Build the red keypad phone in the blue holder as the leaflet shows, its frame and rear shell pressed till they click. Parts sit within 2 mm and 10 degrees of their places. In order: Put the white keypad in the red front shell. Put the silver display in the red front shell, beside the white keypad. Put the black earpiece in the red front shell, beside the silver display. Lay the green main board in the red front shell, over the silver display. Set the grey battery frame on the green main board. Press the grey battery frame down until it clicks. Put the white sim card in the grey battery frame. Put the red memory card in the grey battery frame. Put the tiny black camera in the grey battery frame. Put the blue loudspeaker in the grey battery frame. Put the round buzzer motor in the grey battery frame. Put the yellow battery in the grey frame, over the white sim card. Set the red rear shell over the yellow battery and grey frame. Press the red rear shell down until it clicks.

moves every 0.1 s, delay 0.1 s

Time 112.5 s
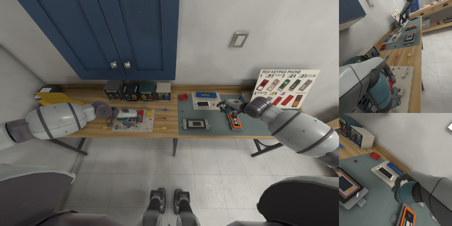C556 R596665359500600500485500599000t544596617i540636649m507550580e659592235 L437678344507599489416500445005t524460633i527424635m509446593e339578262 E502556

L502499502499537500500
L502499502499539500500
L502499503499540500500e521513533
L502500502499540500500
L502502502499530500500
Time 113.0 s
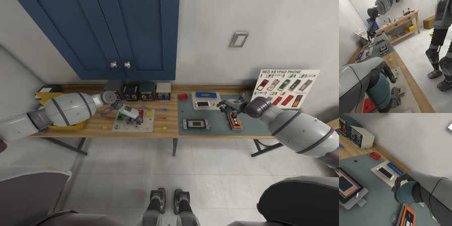C556 R596665358500600500485500599000t544596617i540636649m507550580e659592235 L438677344499599487400500507005t524460633i527424635m509446593e347584274 E502556

L501505502499517500500
L499506501499507501500
L500503500
hold
hold
